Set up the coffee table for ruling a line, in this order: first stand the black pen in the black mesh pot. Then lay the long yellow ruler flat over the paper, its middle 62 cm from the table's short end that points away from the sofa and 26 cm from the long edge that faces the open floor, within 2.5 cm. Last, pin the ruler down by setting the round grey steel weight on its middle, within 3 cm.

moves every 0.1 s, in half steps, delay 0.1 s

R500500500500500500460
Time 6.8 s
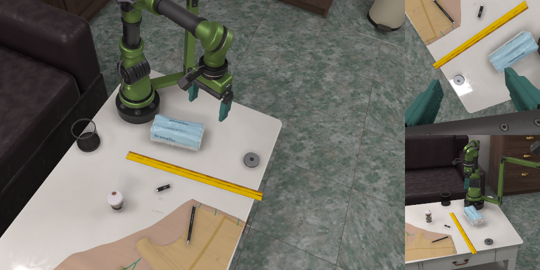C557 R517684388500600491423506564094e463641447

R498506498498498500460
R497518493492494501460
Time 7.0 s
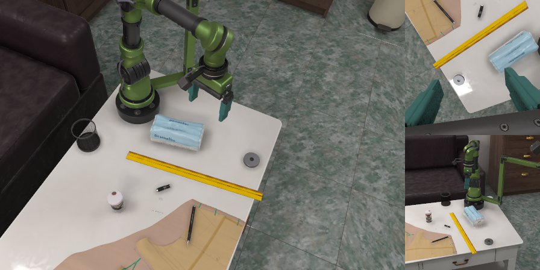C557 R517684388500600491423506564094e463641447

R489542492487490506500
R478570496482484509460
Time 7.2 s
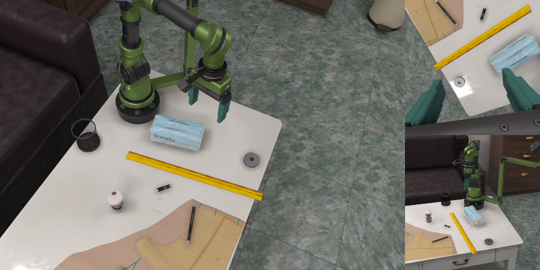C557 R516687387500599487421508561080e462641448

R471586493478480512471
R470588488475480516500
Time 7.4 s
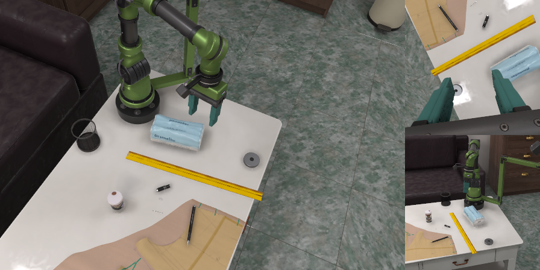C557 R513696386497598480417509555054e460641450

R473584483474482518500
R476580473474484518500
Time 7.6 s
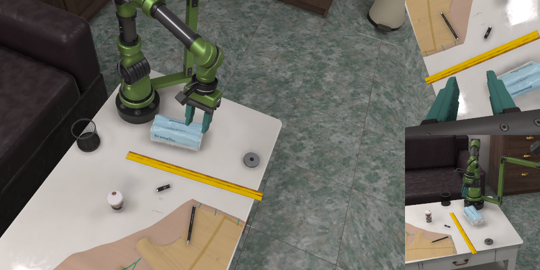C557 R510706385492595470413508548044e457641453

R482574464475484516500
R487568459473484515500
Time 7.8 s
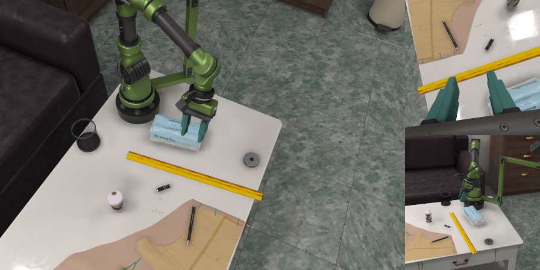C557 R508714381488591461409506542044e457641453

R490562454473484515500
R497558449473486514500
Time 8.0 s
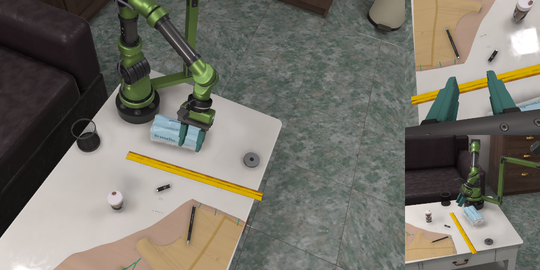C557 R506722376485586451407504535044e459641451

R504554442472486511500
R512552435470484511500
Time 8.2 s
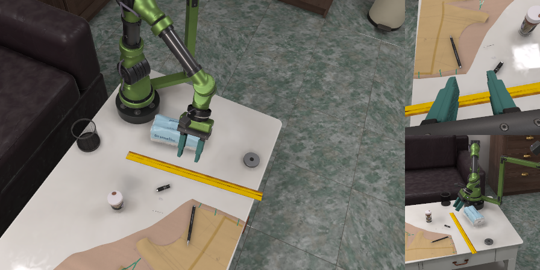C557 R506728370484579441405503530044e463641448

R518550432470484509500
R525550429472484507500
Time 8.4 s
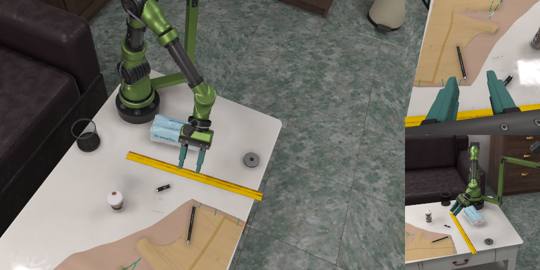C557 R508734363485571432403502523044e469643442

R526554435477486504500
R522560445481490503500
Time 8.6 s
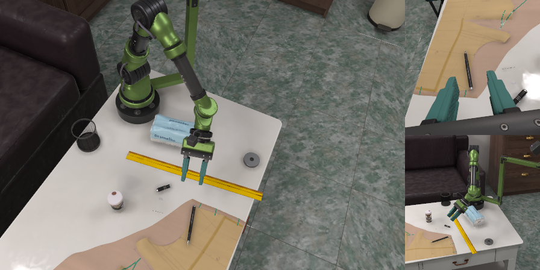C557 R511740356488564424401501517044e476645435

R515552462487494504500
R506536479491498503500
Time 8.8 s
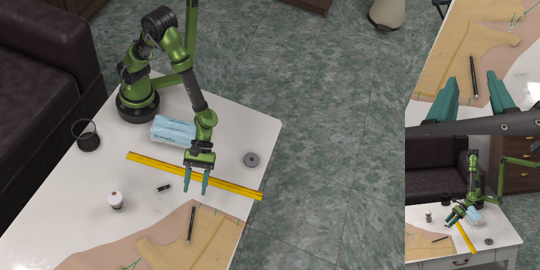C557 R513747350489560421401501514044e483649429

R502520490
hold
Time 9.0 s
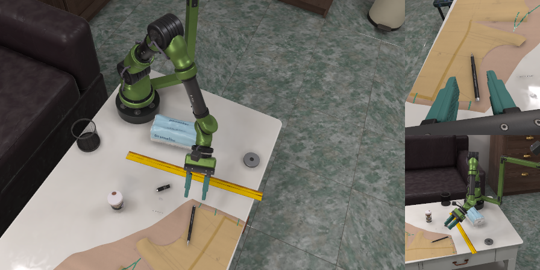C557 R513750349489558419401500513044e487652425

hold
hold
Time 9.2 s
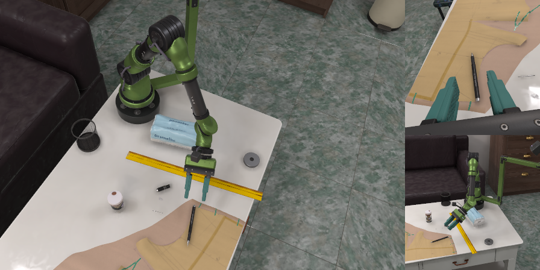C557 R513751349489558419401500513044e488653425

hold
R500514488500500500488
R500530476
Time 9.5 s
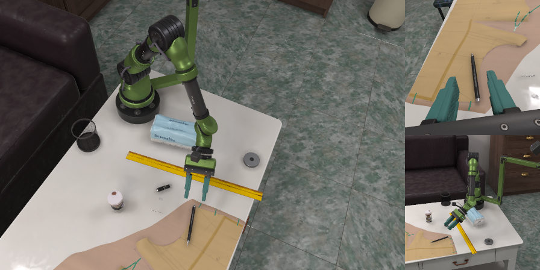C557 R513751348490557419401500513044e487653425

R499552471
R499566473
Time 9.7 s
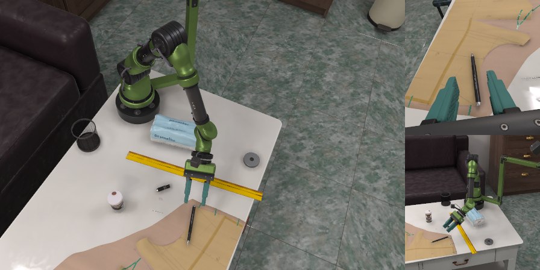C557 R513755345489557419401500513038e489655422

R499564482
R499552494
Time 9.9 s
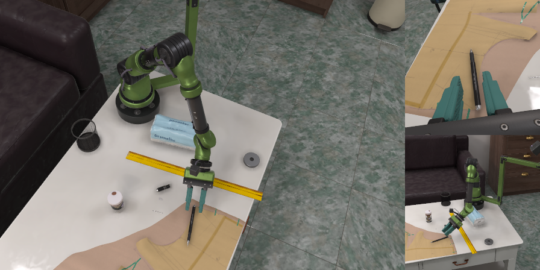C557 R513763342489558419401500513032e493660417

R500532500
R500516500
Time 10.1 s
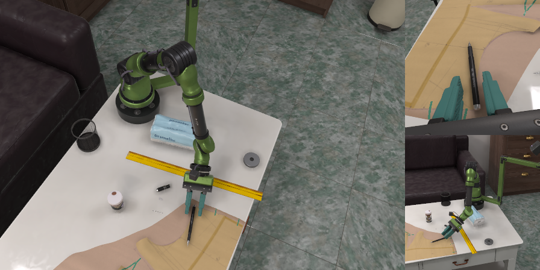C557 R513768342489557419401500513032e496664414

hold
hold
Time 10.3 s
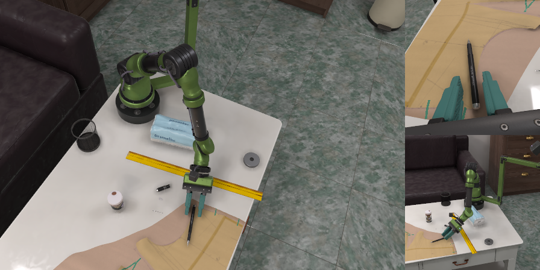C557 R513769342489557419401500513032e497665413

R500500500500500500468
hold
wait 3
